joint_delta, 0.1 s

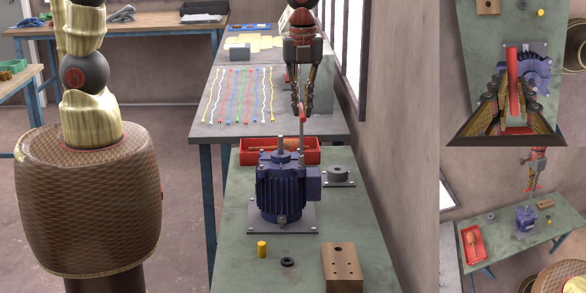R joints 21 10 23 90 0 57 82, 560 -208 338, -1 0 -100, -97 23 1, 13. Torso joints 258. Base. Camera 153 -1464 796, 14 91 -39, 98 -18 -5

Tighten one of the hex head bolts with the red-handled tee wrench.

R500500500500503501763487 B500500500
